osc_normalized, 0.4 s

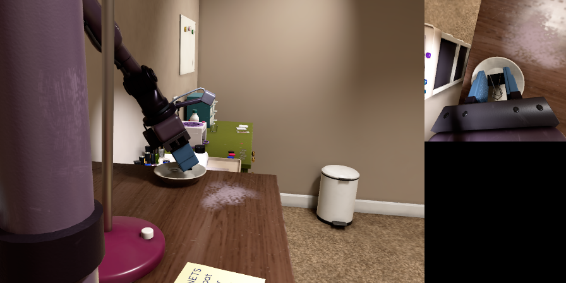R 541 -137 47, 22 -45 -87, -90 -43 0, 31. Camera -114 -268 260, 96 11 -25, 13 -99 3

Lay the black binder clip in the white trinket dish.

[0.003, -0.003, -0.082, 0.000, 0.000, 0.000, 0.50]
